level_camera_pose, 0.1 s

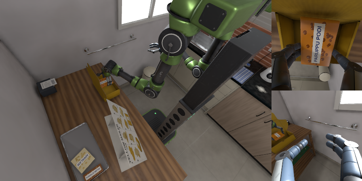R 213 708 994, -90 31 30, 31 0 95, 50, tips 0 -34 145, 12 33 147, -12 33 146. L -169 875 705, -7 100 -5, -58 0 81, 80, tips 0 49 145, 12 -48 146, -12 -49 147. Base. Camera 1834, 9 81 58, 99 -11 0
R553677499410531530531500595050t500500500i500500500m500500500 L458719426493600495442500581080t500500500i500500500m500500500 B500500500

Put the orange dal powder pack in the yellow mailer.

L458720426493600495442500581065t500488500i500514499m500506500
